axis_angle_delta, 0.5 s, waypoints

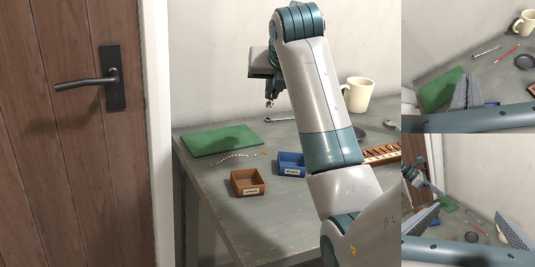R 638 -214 318, 63 70 -33, 74 -68 -4, 128. L 728 127 167, 67 -19 -72, -27 -96 0, 4. Camera 41 426 475, 85 -17 -50, -18 -98 2

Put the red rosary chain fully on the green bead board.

right position: 0.0 0.0 0.0; rotation: -0.59 -0.75 0.28 0.1
left position: 7.9 5.4 -3.3; rotation: 0.00 -0.19 0.98 3.3; gripper: 0.0
